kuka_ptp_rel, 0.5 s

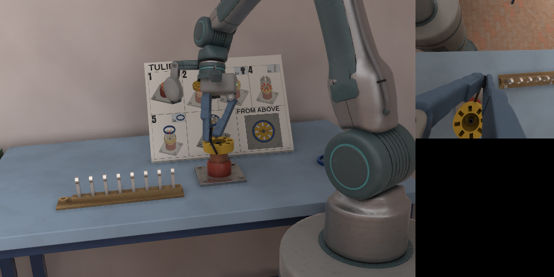R joints -28 13 114 18 71 39, 338 243 142, -38 13 -91, 34 94 0, 5. Torso joints 69. Camera -712 408 491, 94 -14 -32, -16 -99 -4

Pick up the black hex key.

PTP_REL {A1 -1.20, A2 -3.26, A3 -1.70, A4 -9.87, A5 -5.41, A6 5.82}
GRIP(0.0)
